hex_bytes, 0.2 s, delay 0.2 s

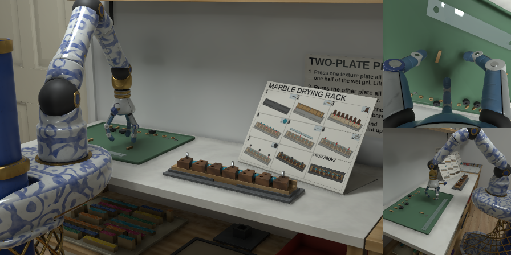R -257 548 1927, 0 100 -4, -74 3 67, 74, tips 0 -52 147, 38 22 146, -34 20 142. Base. Camera 597, 0 26 97, 100 1 0

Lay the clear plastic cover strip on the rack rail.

8A69377FD7F07E83E8A3C8008697968008008008177FC7EC800800800
